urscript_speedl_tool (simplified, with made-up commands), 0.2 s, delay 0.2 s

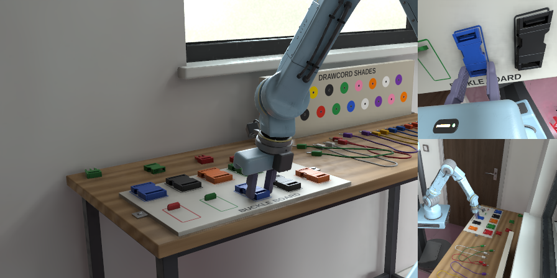R 103 335 944, -13 97 21, 83 -1 55, 33. Base. Camera 1160, -1 24 97, 100 3 0

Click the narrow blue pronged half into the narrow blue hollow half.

speedl(in_tool([-0.009, -0.002, -0.002, 0.00, 0.00, 0.00]), a=5)
rq_move(173)
set_base([0.001, -0.001, 0.00])
